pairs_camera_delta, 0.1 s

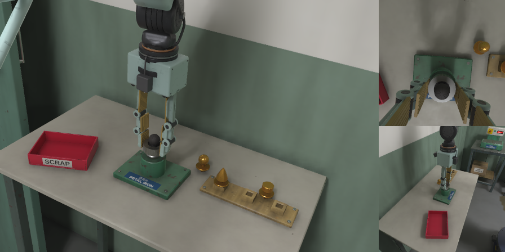R -91 40 1059, -9 85 52, 85 33 -40, 54. Camera 713, 8 -85 -53

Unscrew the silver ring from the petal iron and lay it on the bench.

position x=+1 y=-4 z=-1 rotation rx=+0.0 ry=+0.2 rz=+0.1 grip=-9
